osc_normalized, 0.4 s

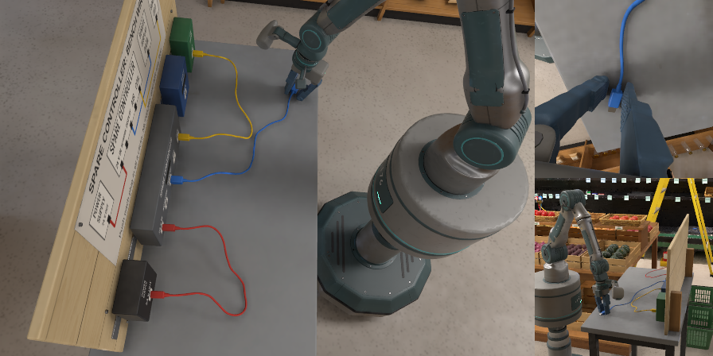R 445 -237 862, 15 -6 -99, 91 -39 16, 25. Base. Camera 548 491 1801, -5 -43 -90, -99 -6 8

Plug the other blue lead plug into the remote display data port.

[0.002, 0.003, -0.004, 0.000, 0.000, 0.000, 1.00, 0.000, 0.000, 0.000]
